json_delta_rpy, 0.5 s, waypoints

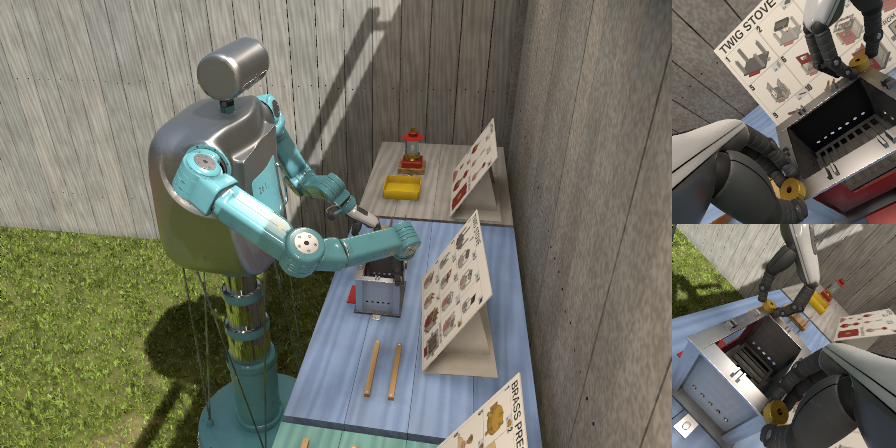R 493 -29 137, 0 0 -100, -8 100 0, 24, tips 15 27 124, 24 66 125, 6 66 125. L 379 126 138, 0 -1 -100, -98 -19 0, 23, tips 14 -28 125, 23 -66 125, 6 -66 126. Base. Camera 613 -1352 1073, -19 85 -50, 98 20 -3

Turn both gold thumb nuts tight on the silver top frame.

{"right": {"position": {"x": 0.3, "y": 0.8, "z": 0.7}, "rotation": {"roll": 0.3, "pitch": -0.1, "yaw": 12.6}, "grip": 0.04, "thumb": {"thumb_x": 1.8, "thumb_y": 16.2, "thumb_z": -3.6}, "index": {"index_x": -0.4, "index_y": -8.1, "index_z": -1.2}, "middle": {"middle_x": 0.0, "middle_y": -6.2, "middle_z": -2.2}}, "left": {"position": {"x": -0.8, "y": 0.1, "z": -0.3}, "rotation": {"roll": 1.0, "pitch": 0.2, "yaw": 13.1}, "grip": 0.04, "thumb": {"thumb_x": 2.1, "thumb_y": -17.0, "thumb_z": -5.2}, "index": {"index_x": -0.8, "index_y": 8.0, "index_z": -1.7}, "middle": {"middle_x": -0.9, "middle_y": 7.6, "middle_z": -3.0}}}
